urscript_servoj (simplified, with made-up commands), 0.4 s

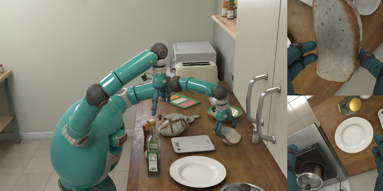R joints 159 55 -98 66 133 -115 -42, 454 -142 1301, 0 0 -100, 0 100 0, 126, tips 0 -75 146, 12 74 147, -12 74 147. L joints 125 45 -94 50 -80 89 84, 679 206 1038, 16 15 -97, 58 78 22, 64, tips 0 42 145, 12 -39 142, -12 -39 142. Torso joints 427. Base. Camera 959 -1395 1867, -39 85 -36, 91 41 -4
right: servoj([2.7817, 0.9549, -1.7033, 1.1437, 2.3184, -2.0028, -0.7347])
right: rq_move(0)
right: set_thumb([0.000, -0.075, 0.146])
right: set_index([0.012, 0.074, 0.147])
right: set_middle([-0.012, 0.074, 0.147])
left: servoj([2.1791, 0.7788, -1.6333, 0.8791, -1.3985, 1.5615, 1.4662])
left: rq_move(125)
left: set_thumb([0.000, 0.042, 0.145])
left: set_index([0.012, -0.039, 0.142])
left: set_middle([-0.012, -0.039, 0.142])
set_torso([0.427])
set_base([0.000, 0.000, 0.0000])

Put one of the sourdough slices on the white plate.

right: servoj([2.7824, 0.9545, -1.7037, 1.1452, 2.3177, -2.0029, -0.7338])
left: servoj([2.1796, 0.7850, -1.6323, 0.8881, -1.3999, 1.5568, 1.4702])
left: rq_move(155)
left: set_thumb([0.000, 0.040, 0.145])
left: set_index([0.012, -0.037, 0.142])
left: set_middle([-0.012, -0.037, 0.142])
set_base([-0.002, 0.000, 0.0025])
